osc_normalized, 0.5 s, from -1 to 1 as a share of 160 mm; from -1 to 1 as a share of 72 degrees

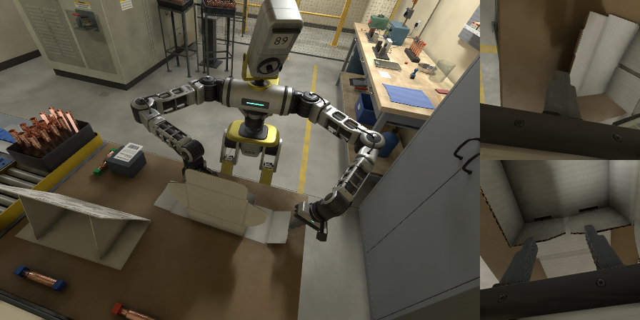R 432 -165 906, -1 -1 -100, 99 -10 -1, 62. L 483 230 869, -5 -45 -89, -10 -89 45, 0. Base. Camera 956 59 1630, -71 -8 -70, -18 98 7

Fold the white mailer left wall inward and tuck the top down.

[0.000, 0.000, 0.000, 0.000, 0.000, 0.000, -0.12, -0.028, -0.259, 0.009, -0.147, 0.021, 0.002, 0.99, 0.000, 0.000, 0.000]
